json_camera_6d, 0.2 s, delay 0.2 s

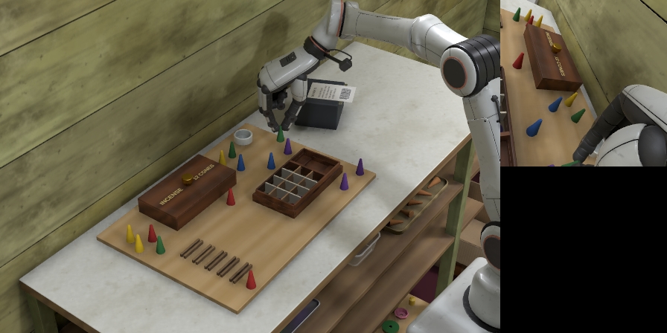R 72 -102 2002, -2 81 58, -99 8 -15, 0, tips 22 55 176, 24 78 178, 9 62 97, -14 57 86, -30 57 78. Camera 1182, -2 -81 -59
{"arm": {"position": [0.072, -0.102, 2.002], "rotation": [0.170, 0.580, -0.797, -0.985, 0.080, -0.152], "gripper": 0.000, "thumb": [0.022, 0.055, 0.176], "index": [0.024, 0.078, 0.178], "middle": [0.009, 0.062, 0.097], "ring": [-0.014, 0.057, 0.086], "little": [-0.030, 0.057, 0.078]}}

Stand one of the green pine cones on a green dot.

{"arm": {"position": [0.092, -0.105, 1.942], "rotation": [0.171, 0.579, -0.797, -0.985, 0.081, -0.152], "gripper": 0.000, "thumb": [0.023, 0.071, 0.171], "index": [0.026, 0.063, 0.173], "middle": [0.009, 0.062, 0.091], "ring": [-0.015, 0.059, 0.081], "little": [-0.030, 0.059, 0.073]}}
